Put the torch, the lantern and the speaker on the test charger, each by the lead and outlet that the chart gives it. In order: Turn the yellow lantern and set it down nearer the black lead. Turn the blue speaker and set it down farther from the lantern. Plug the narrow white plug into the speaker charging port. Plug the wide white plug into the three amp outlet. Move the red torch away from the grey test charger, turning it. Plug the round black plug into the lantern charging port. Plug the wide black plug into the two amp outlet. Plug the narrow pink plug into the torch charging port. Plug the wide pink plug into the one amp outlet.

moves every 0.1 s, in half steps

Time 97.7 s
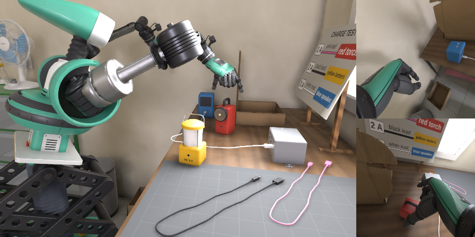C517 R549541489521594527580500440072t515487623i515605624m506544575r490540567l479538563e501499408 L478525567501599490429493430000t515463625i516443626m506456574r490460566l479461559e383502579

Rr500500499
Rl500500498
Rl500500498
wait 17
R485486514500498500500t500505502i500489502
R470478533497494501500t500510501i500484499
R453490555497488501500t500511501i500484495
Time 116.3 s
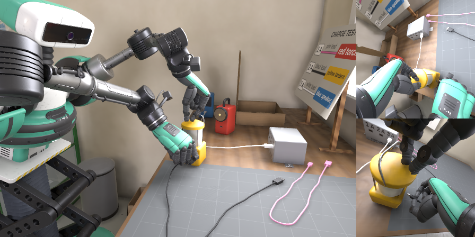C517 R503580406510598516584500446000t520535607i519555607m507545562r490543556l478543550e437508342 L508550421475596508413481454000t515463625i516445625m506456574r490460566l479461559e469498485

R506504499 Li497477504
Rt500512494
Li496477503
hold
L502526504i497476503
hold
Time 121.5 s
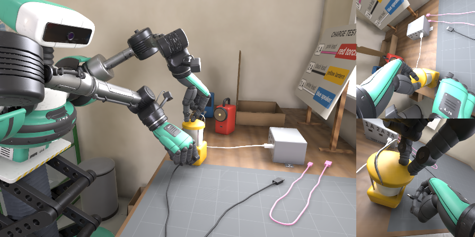C517 R503581406510598516584500446000t518535606i519555607m507545562r490543556l478543550e437508342 L508550421474596509413481454000t515463625i516443626m506456574r490460566l479461559e469498485

Li498486502
hold
hold
R503500502499494502500
R505500503496488502500t500511493
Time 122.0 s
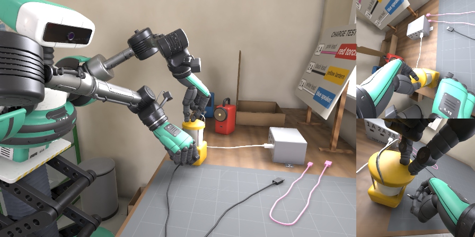C517 R503581407509598516586500448000t518535606i519555607m507545562r490543556l478543550e437508342 L508550421474596509413481454000t515463625i516443626m506456574r490460566l479461559e469498485

R507498505496482502500
R507500505496480502500 Li498486502
R505500503496482502500
R503500502496488502500
R503500502499494502500 L500520500i498487503
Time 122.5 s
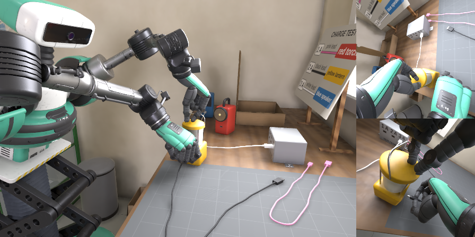C517 R504580407506599513592500460000t517535606i519555607m507545562r490543556l478543550e436508341 L508550422474596509413481454000t515463625i516443625m506456574r490460566l479461559e469498485

hold
hold
hold
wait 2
R503504499501506498500
R502504501503514499500
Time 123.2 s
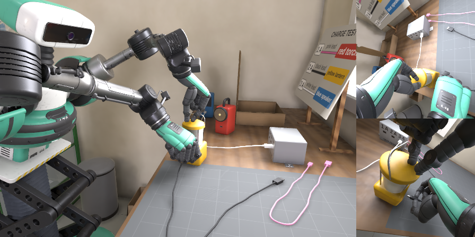C517 R504580408506599513591500460000t517535606i519555608m507545562r490543556l478543550e437508341 L508550422474596509413481454000t515463625i516443625m506456574r490460566l479461559e469498485

R502504501504522498500
R502504501504524498500 Li498487503
R502504501503516499500
hold
R503500499500502500500
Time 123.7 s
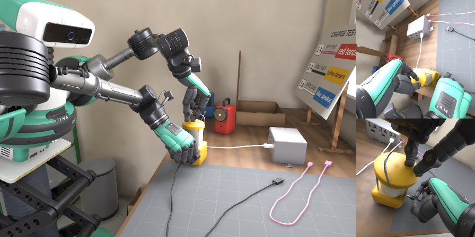C517 R504581408509598515585500447000t517535606i519555608m507545562r490543556l478543550e438508343 L508550421474596509413481454000t515463625i516444626m506456574r490460566l479461559e469498485

hold
hold
hold
R506502502503498499500
R509502504507498497500
hold
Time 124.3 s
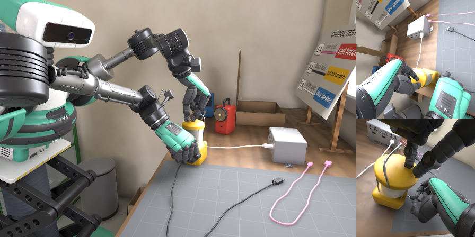C517 R504580409511598518585500447000t517535606i519556608m507545562r490543556l478543550e438508343 L508550421475596509413481454000t515463625i516444626m506456574r490460566l479461559e469498485

hold
Li498487502
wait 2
R503500502
R505500503500502500500 Li498486502
hold
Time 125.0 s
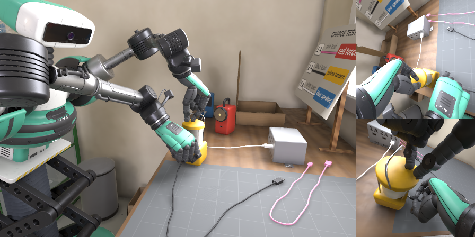C517 R505580409511598518585500447000t517535606i519556608m507545562r490543556l478543550e438509343 L508550422474596509413481454000t515463625i516444625m506456574r490460566l479461559e469498485

R503502502 L498522499
R503502502
R505502503
R505502503t502512494
R505502503 L499522497
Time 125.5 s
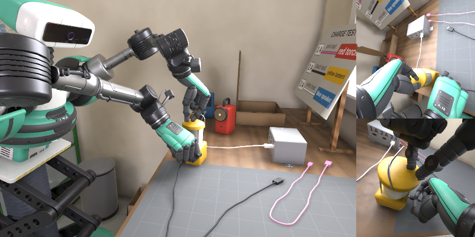C517 R505580410511598518584500446000t517535606i519556608m507545562r490543556l478543550e439509343 L508550421474596509413481454000t515463625i516443625m506456574r490460566l479461559e469498485

R505502506t503514492i503487491l500499501
R507502507t503517490i503485489 Li498488503
Rt504519489i504483488
Rt505521487i505481486
Rt506523485i505479483
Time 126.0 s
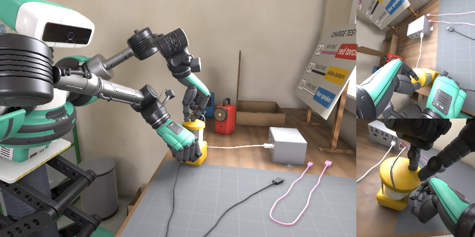C517 R505580410511598518584500446000t516535606i519556608m507545562r490543556l478542551e439509344 L508550421475596509413481454000t515463625i516443626m506456574r490460566l479461559e469498485

Rt506524484i506478482
Li499489503
hold
hold
L498524499i499489502
hold
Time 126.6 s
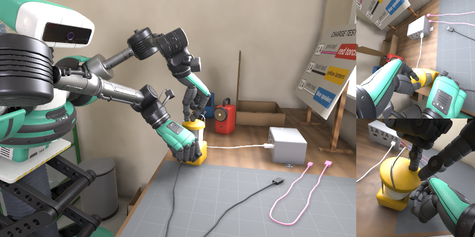C517 R505580410511598518584500446000t516535606i519556608m507545562r490543556l478542551e439509344 L508550421475596509413481454000t515463625i516443626m506456574r490460566l479461559e469498485

hold
hold
hold
hold
Li499490501
R504502505
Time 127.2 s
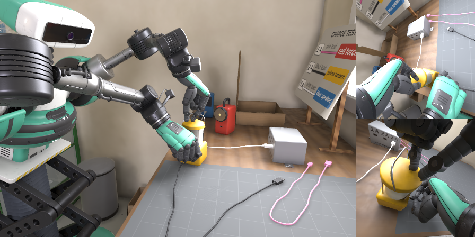C517 R505580410511598518584500446000t516536606i519556608m507545562r490543556l478542551e439509344 L508550421475596509413482454000t515463625i516443626m506456574r490460566l479461559e469498485

R506502509 L499524497
R506502512500498500500
R508504513 L498522496i499491502
R508504513 L498524496
R507502515 L499524494499502504500e501502496
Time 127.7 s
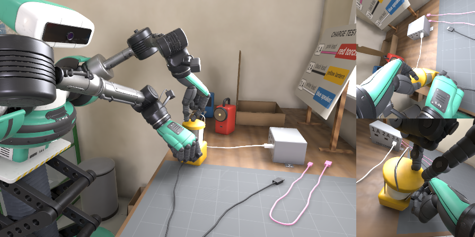C517 R506581411511598518585500447000t515536606i519556608m507545562r490543556l478542551e440509345 L508550421475596509413482454000t515463625i516441625m506456574r490460566l479461559e469498485

R507502515 L499524494i499493502
R508502513
R508502513 Li499494502
Li500495502
hold
R506500512 Li500495502
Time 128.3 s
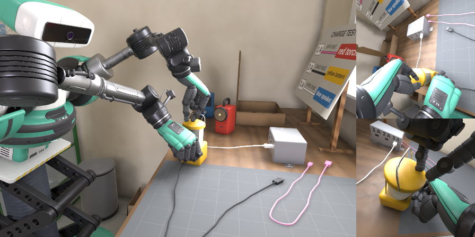C517 R506581412512598518585500447000t515536606i519556608m507545562r490543556l478542551e440509346 L508550421475596509413482454000t515463625i516442626m506456574r490460566l479461559e469497484

hold
hold
hold
R506502512500496500500 L497526498
R506502512500494500500 Li500494501
R506502512 L495526497
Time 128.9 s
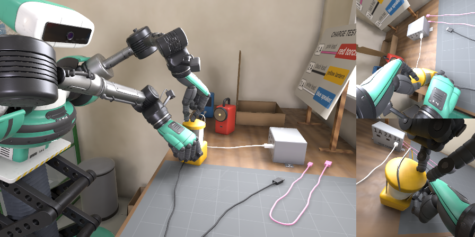C517 R506581412511598518586500448000t515536606i518556608m507545562r490543556l478542551e440509346 L508550420475596509413482454000t515463625i516443626m506456574r490460566l479461559e469497484

R508502513502496501500t509523484
hold
Rt506523484 Li500496501
hold
Li500497501
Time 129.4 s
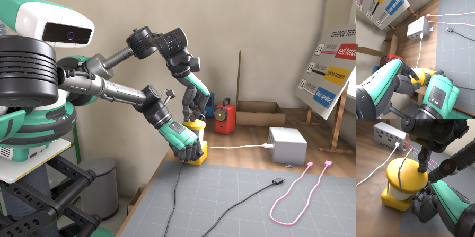C517 R506581413511598519586500449000t515536606i518556609m507545562r490543556l478542551e440509345 L508550420475596509413482454000t515463625i516442626m506456574r490460566l479461559e469497484

hold
Rt504518488i504482487
R504502505t501507497i501493497
R503502502t500499500i500501500
R503498499t501498500 Li500497501
R503494499t501497500i500502500
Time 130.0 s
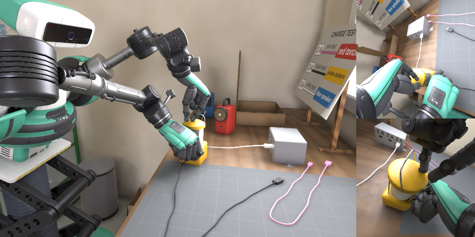C517 R506580413511598519586500449001t514535606i518557609m507545562r490543556l478542551e440509345 L508550421475596509413482454000t515463625i516444626m506456574r490460566l479461559e469497484

R500482490t501497500i500502500 Li500496501
R494474481t500495500i499507499m500499502r500499501l500499501
R489466473t501497500m500499506r500500503l500500503e474480477
R488468472t502498500m500498507r500499504l501499504e473478479 Li499492502
R492478480t502500501i500501500m500499507r500497505e481488485 L494524498
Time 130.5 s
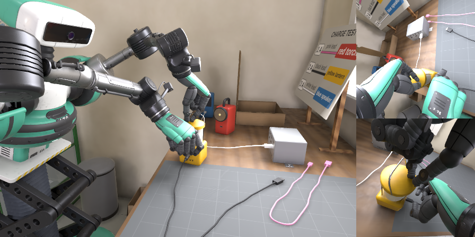C517 R505574409511598519586500449009t516530606i518564608m507543568r490543559l478541554e436505341 L508550420475596509413481454000t515463625i517447624m506456574r490460566l479461559e469497484

Rm500500506r500498506l501498505 Li499491502
Li499490502
hold
Rr500500502l501500501 Li498488504
L496522499i498488504
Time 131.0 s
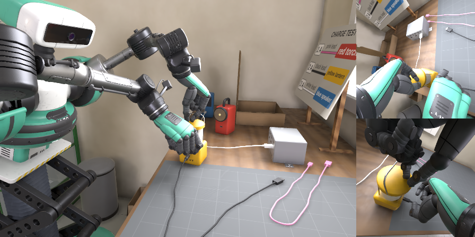C517 R504573408511598519586500449009t517530607i518565608m507543573r490540565l479539559e435505340 L508550420475596508413481454000t515463625i517446624m506456574r490460566l479461559e469497484

L498522503i498488504
L499524504
L499526504
Rm500500501 L499526504
Li499488503
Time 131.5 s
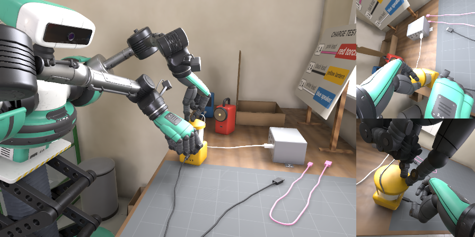C517 R504573408511598519586500449009t517530607i518565608m507543574r490540566l479539559e435505340 L509550421475596509413481454000t515463625i516446625m506456574r490460566l479461559e469497485

hold
Li498486503
hold
Li498485503
R504510501507496497500
R505520503512492496500 Li498484503
R505534503518488495500
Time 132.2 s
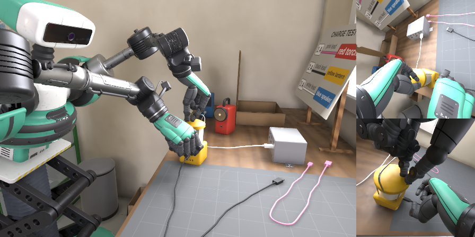C517 R504574408512597523587501452009t517530607i518565608m507543574r490540566l479539559e434507338 L509550421475596508413481455000t515463625i516446625m506456574r490460566l479461559e469497485

R505538506518488495500 Li498483503
R507534505512492496500
R505524503 Li498483503
R503514502
Li498482504
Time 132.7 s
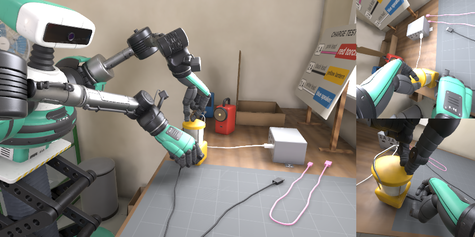C517 R505581410512594532590503457009t517530607i518565608m507543574r490540566l479539559e434512335 L508550421475596508413481455000t515463625i516445624m506456574r490460566l479461559e469497485

hold
Rt500503500i500497500
Rt501505500i501495500
Ri501495500 Li497482503
Ri500495500 Li497481503
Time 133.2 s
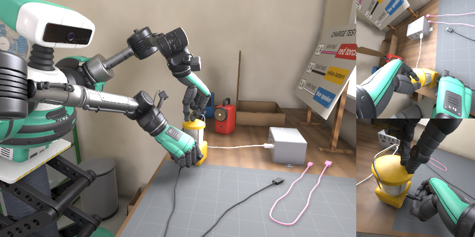C517 R505581410513594532590502457003t518534607i518560608m507543574r490540566l479539559e434512335 L508550421475596508413481455000t515463625i516445625m506456574r490460566l479461559e469497485

Rt500501500i500495500
Rt500496500i501495500
Rt500498499i500499499
Rt500506496i501493495m500500498r500500499l500500499 Li497480504
Rt501513494i502490493m500500497r500500497l500500497
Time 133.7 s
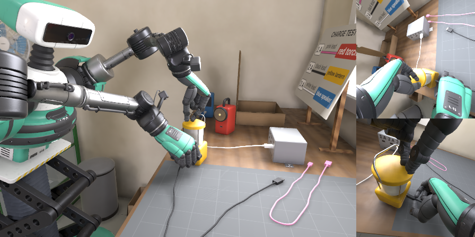C517 R505581410513594532590502457001t518534606i519555607m507543574r490540566l479539559e434512335 L508550421475596508413481455000t515463625i516445625m506456574r490460566l479461559e469497485

Rm500500497
Rt501511495i502490495m500500497r500500497l501501497
R504502501i502489494m500500497r500500497 Li497479503
Rt501511494m500500497l501501498
Rm500500497r500500497l500500498 Li497479502
